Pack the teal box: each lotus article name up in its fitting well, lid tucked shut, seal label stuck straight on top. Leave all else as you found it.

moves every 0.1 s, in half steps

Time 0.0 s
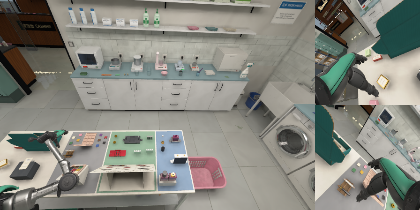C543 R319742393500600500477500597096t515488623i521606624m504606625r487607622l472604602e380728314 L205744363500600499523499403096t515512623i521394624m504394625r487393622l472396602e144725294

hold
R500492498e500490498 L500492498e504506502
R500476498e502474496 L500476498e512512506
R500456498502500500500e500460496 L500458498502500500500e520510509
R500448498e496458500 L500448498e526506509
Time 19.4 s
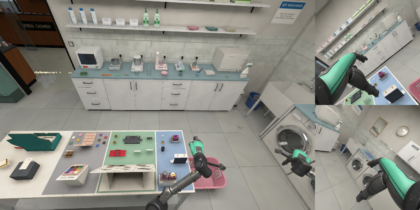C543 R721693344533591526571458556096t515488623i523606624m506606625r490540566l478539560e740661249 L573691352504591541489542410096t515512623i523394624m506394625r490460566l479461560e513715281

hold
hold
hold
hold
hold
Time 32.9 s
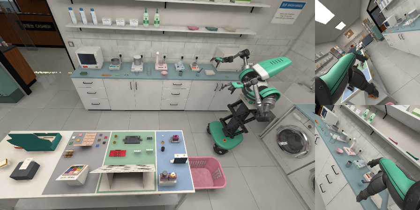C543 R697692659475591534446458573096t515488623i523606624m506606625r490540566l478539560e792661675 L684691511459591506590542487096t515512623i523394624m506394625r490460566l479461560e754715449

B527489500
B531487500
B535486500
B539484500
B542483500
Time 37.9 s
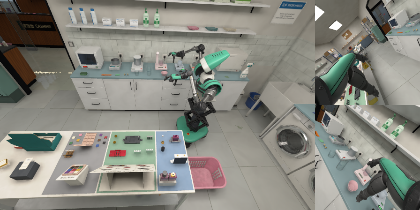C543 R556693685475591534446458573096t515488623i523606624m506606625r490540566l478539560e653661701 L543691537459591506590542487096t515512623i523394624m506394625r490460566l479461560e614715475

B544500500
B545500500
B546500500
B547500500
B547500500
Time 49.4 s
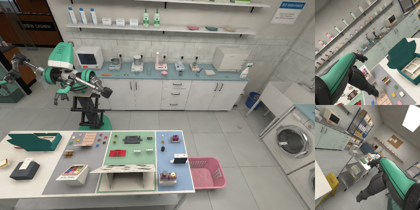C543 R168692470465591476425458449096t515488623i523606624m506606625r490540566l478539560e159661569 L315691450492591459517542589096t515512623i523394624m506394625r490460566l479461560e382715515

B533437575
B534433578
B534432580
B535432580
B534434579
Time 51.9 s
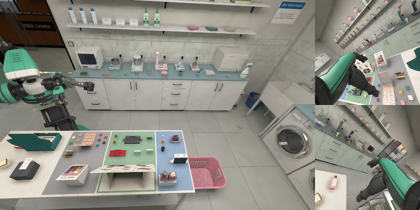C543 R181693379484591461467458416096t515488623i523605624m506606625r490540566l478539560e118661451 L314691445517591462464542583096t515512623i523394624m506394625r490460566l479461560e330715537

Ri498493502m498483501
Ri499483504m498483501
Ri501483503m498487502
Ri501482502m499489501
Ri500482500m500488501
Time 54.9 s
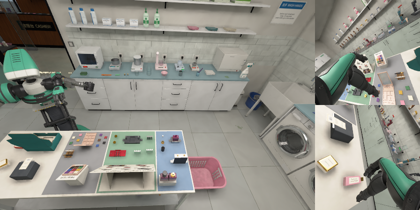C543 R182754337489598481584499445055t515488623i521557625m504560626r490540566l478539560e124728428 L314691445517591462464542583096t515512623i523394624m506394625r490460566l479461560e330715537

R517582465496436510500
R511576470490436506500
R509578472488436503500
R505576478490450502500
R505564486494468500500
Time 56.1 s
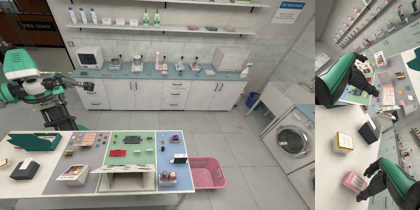C543 R186777329498595469600500495056t515488623i521557625m504560626r490540566l478539560e140735422 L314691445517591462464542583096t515512623i523394624m506394625r490460566l479461560e330715538

R502510498500498500500
R506520496500496500500
R506528496
R504530498
R500526500
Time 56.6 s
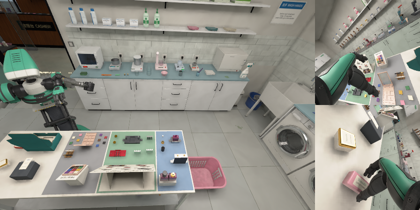C543 R187782328499595469600500496056t515488623i521557625m504560626r490540566l478539560e143737421 L314691445517591462464542583096t515512623i523394624m506394625r490460566l479461560e330715538

R498520500
R500512500
hold
hold
hold
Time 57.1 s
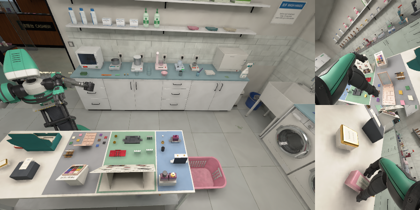C543 R187785328499595469600500496056t515488623i521557625m504560626r490540566l478539560e144737421 L314691445517591462464542583096t515512623i523394624m506394625r490460566l479461560e330715538

Rt502508501i500490496m501490495
hold
Rt502510501i499490496m500490495
Rt501513500i499492496m500491494
Rt500517500i499490495m500491494
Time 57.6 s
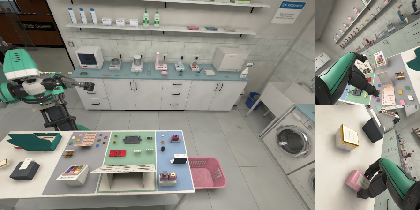C543 R187785328499595469600500496037t518497624i521549622m504549620r490540566l478539560e144737421 L314691445517591462464542583096t515512623i523394624m506394625r490460566l479461560e330715537

Rt500521500m501491494
Rt498525500
Rt497528499
Rt496528499i499489494
hold
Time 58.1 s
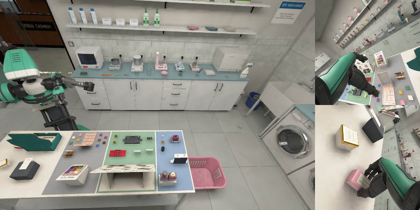C543 R187785328499595469600500496036t518499624i522550623m503549620r490540566l478539560e144737421 L314691445517591462464542583096t515512623i523394624m506394625r490460566l479461560e330715538

hold
hold
R505470512500504500500
R515442527500508500500
R530414547502516498500
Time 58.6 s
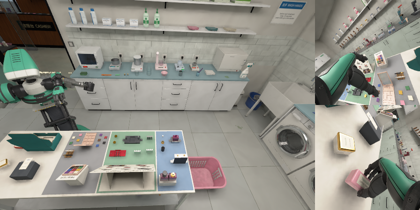C543 R188778331498595469600500493036t517499624i523550623m503550620r490540566l478539560e140737423 L314691445517591462464541584096t515512623i523394624m506394625r490460566l479461560e330715537

R541404566502520498500
R549398578502524496500
R551400580504526496500
R551400578504530496500
R547396572504532496500
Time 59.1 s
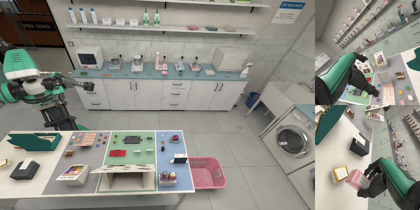C543 R200754350494596473596498471036t517499624i523550623m503550620r490540566l478539560e127733428 L314691445517591462464542583096t515512623i523394624m506394625r490460566l479461560e330715538

R543390566504534498500
R539384562504536498500
R536380556504540498500
R534378551502544498500
R535386562502548498500
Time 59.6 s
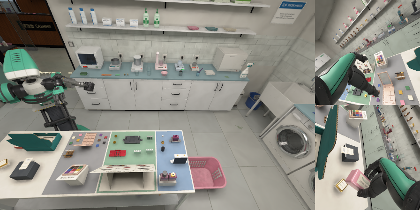C543 R209725365487597479580498441036t517499624i523550623m503550620r490540566l478539560e132727422 L314691445517591462464542583096t515512623i523394624m506394625r490460566l479461560e330715537

R541402578500550498500
R546434598496552498500e553462468
R551466612492550498500e541448474
R547498610490542500500e533446479
R544516602492534500500e533444481
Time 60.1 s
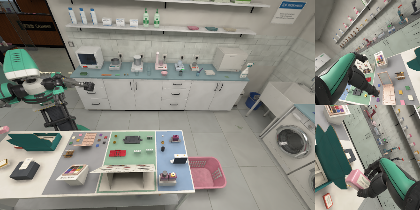C543 R220715391481596480550492414036t517499624i523550623m503550620r490540566l478539560e145717414 L314691445517591462464542583096t515512623i523394624m506394625r490460566l479461560e330715538

R542528596494530500500e527418485
R542536594494530500500e534386491
R542542594492528500500e550372498
R548554596494530502500e582376503 Le500500500
R554570592496532502500e614394513
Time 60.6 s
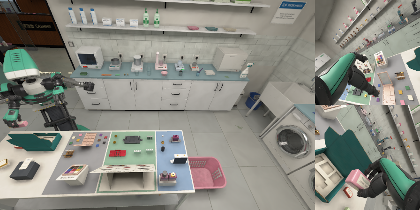C543 R231727414475595480527487405036t517499624i523550623m503550620r490540566l478539560e156691413 L314691445517591462464542583096t515512623i523394624m506394625r490460566l479461560e330715538

R559584575500530502500e625418521
R562598551504526502500e623442529
R559608516510520502500e601458530
R555612484516514501500e575488521
R550614464518508497500e550524504
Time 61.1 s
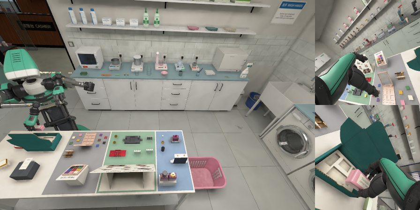C543 R246752421470595491508493401036t517499624i523550623m503550620r490540566l478539560e184678419 L314691445517591462464542583096t515512623i523394624m506394625r490460566l479461560e330715537

R546614460518504497500
R533592469514502497500
R521564481
R508532492
R502510500502498498500
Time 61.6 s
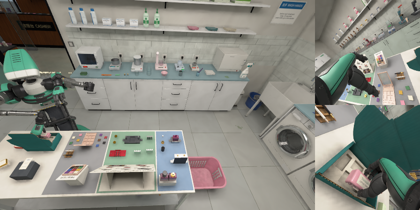C543 R252770415471596499506501400036t517499624i523550623m503550620r490540566l478539560e191688417 L314691445517591462464542583096t515512623i523394624m506394625r490460566l479461560e330715537

hold
hold
hold
R502510494498500502500
R502522488
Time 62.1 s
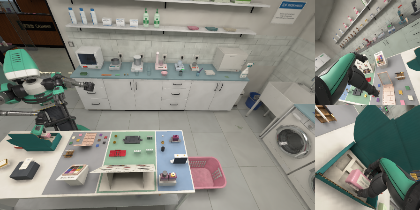C543 R252771415470596499507501400036t517499624i523550623m503550620r490540566l478539560e190689417 L314691445517591462464542583096t515512623i523394624m506394625r490460566l479461560e330715537

R502534490
R500536496
R498532504e512510502
R500522504e508504502
R500512504
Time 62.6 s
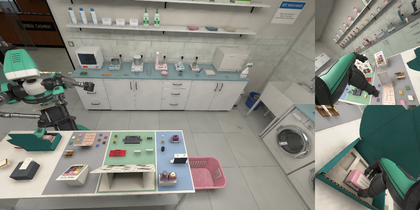C543 R252779414470595498507501400036t517499624i523550623m503550620r490540566l478539560e193692417 L314691445517591462464542583096t515512623i523394624m506394625r490460566l479461560e330715537

hold
hold
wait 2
R500498500500500502500
R500500498
R500504500500500502500
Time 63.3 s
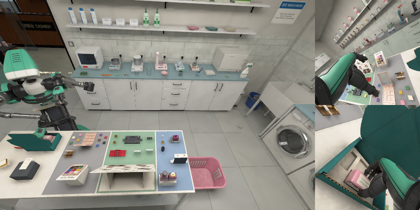C543 R252779414470595498507500400036t517499624i523550623m503550620r490540566l478539560e194693417 L314691445517591462464542583096t515512623i523394624m506394625r490460566l479461560e330715537

R498506500
R498508500
R500506500
R500506500
R500506500
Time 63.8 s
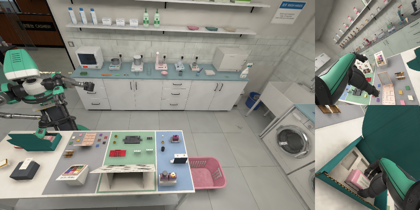C543 R252781414469595498507500400036t517499624i523550623m503550620r490540566l478539560e194694417 L314691445517591462464542583096t515512623i523394624m506394625r490460566l479461560e330715537

hold
hold
hold
Rt500501500i501505500m498509504
Ri500505500m498510505
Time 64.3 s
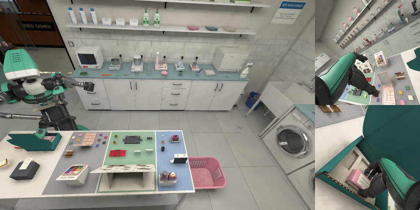C543 R252782414469595498507500400040t517499624i523553623m502554623r490540566l478539560e194694417 L314691445517591462464542583096t515512623i523394624m506394625r490460566l479461560e330715537

Ri500505500m498510504
Ri499505500m499506502
R500500500t500499500i501506501m500500499
Ri501503501m500497499
Ri501500501
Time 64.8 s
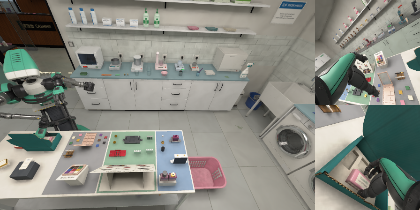C543 R252782414469595498507500400046t517498624i524560624m500559624r490540566l478539560e194694417 L314691445517591462464542583096t515512623i523394624m506394625r490460566l479461560e330715537

hold
Rt500501500i499500501m502499500
Ri498501501
Rm502500501
hold
hold
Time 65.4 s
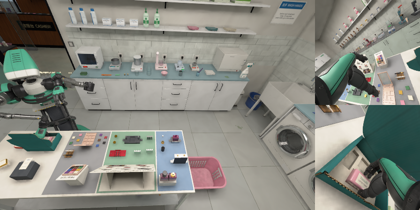C543 R252782414469595498507500400045t517499624i522561625m503558625r490540566l478539560e194695417 L314691445517591462464542583096t515512623i523394624m506394625r490460566l479461560e330715537

R500468504
R498434504
R486406501504490496500m501500500
R474404501508480494500e426442491
R476432499i499500500
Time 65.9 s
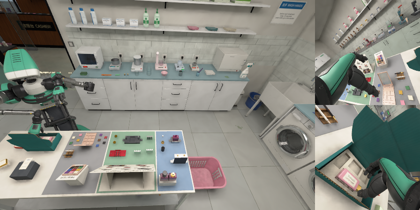C543 R249764415472596499515503401045t517499624i522561625m504558625r490540566l478539560e185686416 L314691445517591462464542583096t515512623i523394624m506394625r490460566l479461560e330715537

R490472500502492498500
hold
hold
hold
R470484497510480496500t498513500i503521500m503524500
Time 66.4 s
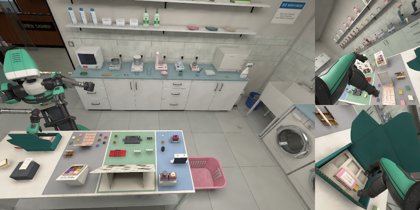C543 R249763415472596499518504402046t517500624i521562625m504559625r490540566l478539560e182684416 L314692445517591462464542583096t515512623i523394624m506394625r490460566l479461560e330715537

R444472496520456491500t498507500i503527500
R432466495522442489500t499498500i502527500m502527500
R438472497520438493500t500491500i501517500m501519500e356504506
R452478498516438499500t500493500
R466482499512436502500i500503500
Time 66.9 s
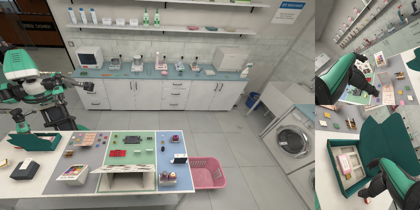C543 R235756414477597502563516424081t515499624i524595626m507595626r490540566l478539560e150684416 L313691445517591462464542583096t515512623i523394624m506394625r490460566l479461560e330715537

R476490499508436504500
R480494499504436504500
R482498501504436502500
R482502503506436500500e455520514
R484506503508436498500e459518514
